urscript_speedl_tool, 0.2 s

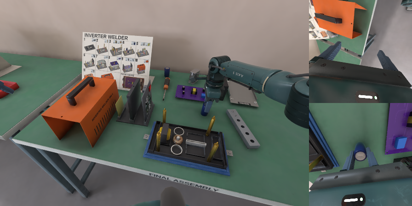R 242 448 496, 1 100 0, 18 0 98, 34. L -377 228 234, 6 90 42, -26 42 -87, 110. Base. Head 6 41. Camera 1295, 0 65 76, 100 0 0

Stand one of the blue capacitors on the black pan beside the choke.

speedl(in_tool([0.000, 0.000, -0.035, 0.00, 0.00, 0.00]), a=5) # right
rq_move(255) # right
speedl(in_tool([0.000, 0.000, 0.000, 0.00, 0.00, 0.00]), a=5) # left
rq_move(0) # left
set_base([0.000, 0.000, 0.00])
set_head([0.00, 0.00])
